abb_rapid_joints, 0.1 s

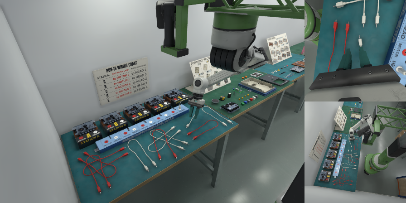R joints 82 76 -132 97 -85 54 -102, 599 -120 77, -16 35 -92, 92 39 0, 26. Torso joints 535. Base. Camera -83 594 812, 73 -43 -53, -54 -84 -5
MoveAbsJ [82.1,76.1,-131.6,97.1,-85.3,54.0,-101.9], vmax, fine, tool0;
g_MoveTo 26.0;
Set_torso [535.0];
Set_base [0.0,0.0,0.0];

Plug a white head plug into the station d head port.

MoveAbsJ [87.5,70.9,-132.3,89.3,-74.5,60.9,-118.4], vmax, fine, tool0;
Set_base [-0.1,0.0,0.0];
